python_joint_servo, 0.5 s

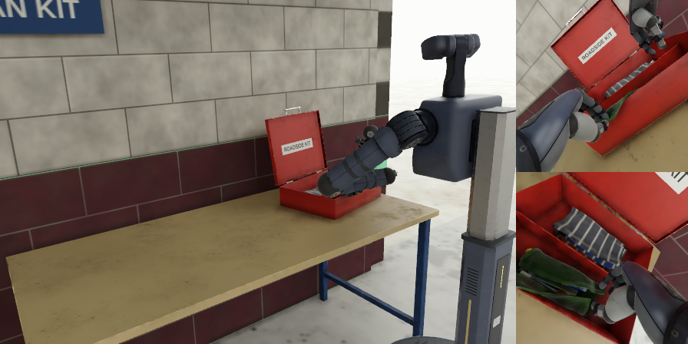R joints 55 28 -54 79 53 -80 27, 608 -146 132, -31 3 -95, 93 23 -29, 17, tips 15 24 124, 15 69 125, 7 44 74, -10 40 66, -21 39 60. L joints 47 25 -95 116 -20 -98 96, 477 41 105, 48 5 -88, -87 -9 -48, 0, tips 16 -45 122, 20 -58 125, 4 -56 124, -13 -53 122, -28 -54 109. Torso joints 783. Base. Camera -775 1375 697, 80 -54 -25, -56 -82 -4
right.servo_j([0.967, 0.496, -0.939, 1.387, 0.921, -1.388, 0.478])
right.gripper.move(0.017)
right.move_thumb(0.015, 0.024, 0.124)
right.move_index(0.015, 0.069, 0.125)
right.move_middle(0.007, 0.044, 0.074)
right.move_ring(-0.010, 0.040, 0.066)
right.move_little(-0.021, 0.039, 0.060)
left.servo_j([0.829, 0.434, -1.651, 2.019, -0.343, -1.703, 1.679])
left.gripper.move(0.000)
left.move_thumb(0.016, -0.045, 0.122)
left.move_index(0.020, -0.058, 0.125)
left.move_middle(0.004, -0.056, 0.124)
left.move_ring(-0.013, -0.053, 0.122)
left.move_little(-0.028, -0.054, 0.109)
torso.move(0.783)
base.move(0.000, 0.000, 0.000)

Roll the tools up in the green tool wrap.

right.servo_j([0.967, 0.500, -0.936, 1.389, 0.909, -1.397, 0.508])
right.move_thumb(0.015, 0.025, 0.124)
right.move_middle(0.006, 0.044, 0.074)
right.move_little(-0.021, 0.039, 0.059)
left.move_thumb(0.016, -0.054, 0.118)
left.move_index(0.020, -0.049, 0.122)
left.move_middle(0.004, -0.054, 0.123)
